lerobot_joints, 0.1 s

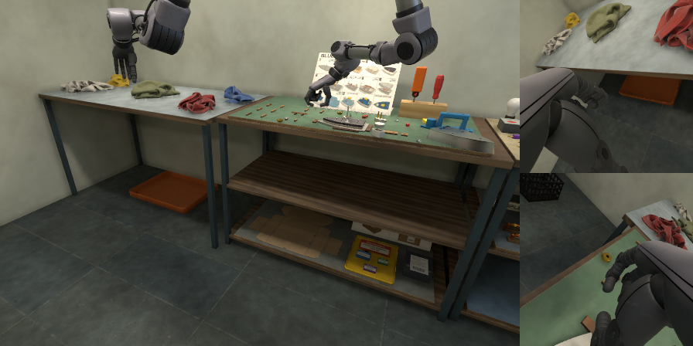R joints -18 21 109 51 -66 -55, 331 -271 864, 1 3 -100, 57 82 3, 13, tips 16 27 108, 23 66 109, 5 43 74, -11 40 66, -27 37 59. L joints 21 21 80 23 -65 -4, 593 426 985, 0 0 -100, -100 0 0, 96, tips 15 12 123, 26 -105 124, 5 -106 125, -16 -106 122, -40 -102 103. Torso joints 611. Base. Camera -691 472 1141, 82 -38 -43, -42 -91 1
{"right_j1.pos": -18.3, "right_j2.pos": 20.7, "right_j3.pos": 109.0, "right_j4.pos": 51.1, "right_j5.pos": -65.6, "right_j6.pos": -55.1, "right_grip.pos": 13, "right_thumb_x.pos": 15.5, "right_thumb_y.pos": 26.8, "right_thumb_z.pos": 108.3, "right_index_x.pos": 22.6, "right_index_y.pos": 65.8, "right_index_z.pos": 109.4, "right_middle_x.pos": 5.0, "right_middle_y.pos": 43.3, "right_middle_z.pos": 74.1, "right_ring_x.pos": -11.3, "right_ring_y.pos": 39.8, "right_ring_z.pos": 66.1, "right_little_x.pos": -27.0, "right_little_y.pos": 37.4, "right_little_z.pos": 59.3, "left_j1.pos": 21.2, "left_j2.pos": 21.3, "left_j3.pos": 80.2, "left_j4.pos": 22.6, "left_j5.pos": -65.0, "left_j6.pos": -3.9, "left_grip.pos": 100, "left_thumb_x.pos": 15.0, "left_thumb_y.pos": 12.0, "left_thumb_z.pos": 123.1, "left_index_x.pos": 25.9, "left_index_y.pos": -105.4, "left_index_z.pos": 124.4, "left_middle_x.pos": 5.0, "left_middle_y.pos": -106.2, "left_middle_z.pos": 125.3, "left_ring_x.pos": -16.1, "left_ring_y.pos": -106.3, "left_ring_z.pos": 121.7, "left_little_x.pos": -39.7, "left_little_y.pos": -102.0, "left_little_z.pos": 103.2, "t1.pos": 611.5, "forward.pos": 0.0, "left.pos": 0.0, "turn_left.pos": 0.0}

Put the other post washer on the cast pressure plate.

{"right_j1.pos": -18.8, "right_j2.pos": 21.2, "right_j3.pos": 109.2, "right_j4.pos": 51.4, "right_j5.pos": -65.3, "right_j6.pos": -55.0, "right_grip.pos": 13, "right_thumb_x.pos": 15.8, "right_thumb_y.pos": 26.6, "right_thumb_z.pos": 108.3, "right_index_x.pos": 22.8, "right_index_y.pos": 65.9, "right_index_z.pos": 109.3, "right_middle_x.pos": 5.0, "right_middle_y.pos": 43.1, "right_middle_z.pos": 73.7, "right_ring_x.pos": -11.3, "right_ring_y.pos": 39.8, "right_ring_z.pos": 66.2, "right_little_x.pos": -27.3, "right_little_y.pos": 37.3, "right_little_z.pos": 59.4, "left_j1.pos": 20.7, "left_j2.pos": 21.1, "left_j3.pos": 80.7, "left_j4.pos": 22.5, "left_j5.pos": -65.1, "left_j6.pos": -3.6, "left_grip.pos": 100, "left_thumb_x.pos": 15.0, "left_thumb_y.pos": 12.0, "left_thumb_z.pos": 123.1, "left_index_x.pos": 25.9, "left_index_y.pos": -105.4, "left_index_z.pos": 124.4, "left_middle_x.pos": 5.0, "left_middle_y.pos": -106.2, "left_middle_z.pos": 125.3, "left_ring_x.pos": -16.1, "left_ring_y.pos": -106.3, "left_ring_z.pos": 121.7, "left_little_x.pos": -39.7, "left_little_y.pos": -102.0, "left_little_z.pos": 103.2, "t1.pos": 611.4, "forward.pos": 27.0, "left.pos": 17.4, "turn_left.pos": 2.8}
